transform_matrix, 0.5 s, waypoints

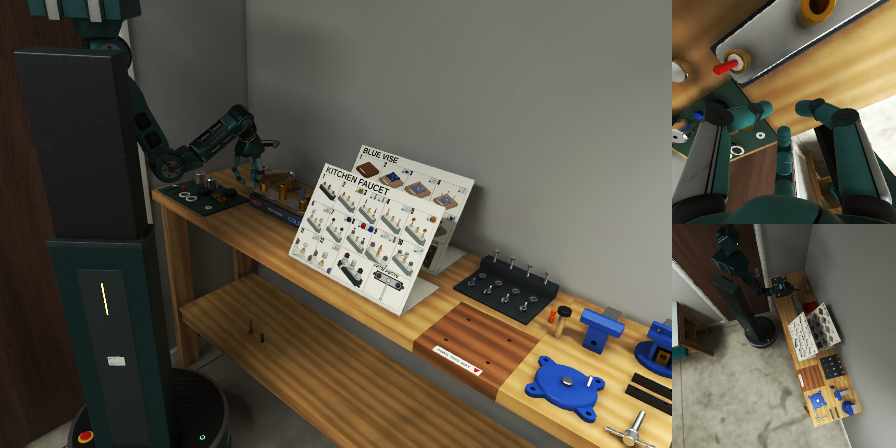R 325 -328 132, -1 -1 -100, -97 23 1, 32, tips 0 -25 152, 21 12 153, -21 12 153. Base. Camera -1285 -526 791, 89 -6 -45, -4 -100 5
matrix: -0.235 -0.972 -0.007 0.325 -0.972 0.235 -0.006 -0.328 0.007 0.005 -1.000 0.132; gripper: 0.032; thumb: 0.000 -0.025 0.152; index: 0.021 0.012 0.153; middle: -0.021 0.012 0.153
base: 0.000 0.000 0.000

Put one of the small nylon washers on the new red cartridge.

matrix: 0.021 -1.000 0.000 0.351 -1.000 -0.021 -0.001 -0.180 0.001 0.000 -1.000 0.056; thumb: 0.000 -0.024 0.153
